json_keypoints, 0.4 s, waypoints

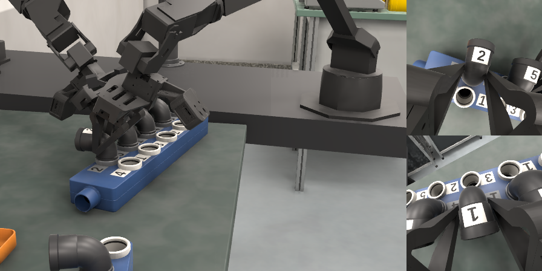R 405 109 47, 12 70 -71, 99 -17 0, 43. L 535 96 64, -3 -43 -90, -100 8 0, 30. Camera 1301 391 377, -92 -18 -34, -20 98 2
{"right": {"points": [391.2, 25.1, 132.5, 374.2, 113.8, 47.5, 436.1, 103.2, 47.2]}, "left": {"points": [539.3, 148.3, 172.3, 510.5, 98.3, 64.1, 560.3, 94.5, 64.1]}}

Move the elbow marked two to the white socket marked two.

{"right": {"points": [391.2, 25.3, 133.1, 374.5, 113.9, 47.9, 436.6, 102.8, 47.5]}, "left": {"points": [526.0, 147.4, 172.4, 515.7, 92.8, 64.2, 555.0, 100.1, 64.1]}}
